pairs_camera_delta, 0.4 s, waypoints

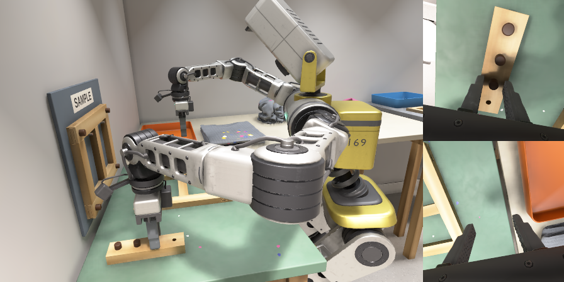R -109 -39 1002, 5 95 32, -15 -31 94, 60. L -123 209 564, 5 95 31, -16 -30 94, 31. Base. Camera 408, -5 -95 -32

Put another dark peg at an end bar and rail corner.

R: position x=-1 y=-1 z=+0 rotation rx=-0.5 ry=+0.1 rz=-0.1 | L: position x=+0 y=-2 z=-1 rotation rx=+0.7 ry=-0.4 rz=+0.1 grip=-31 | base forward=+0 left=+0 turn_left=+0.0
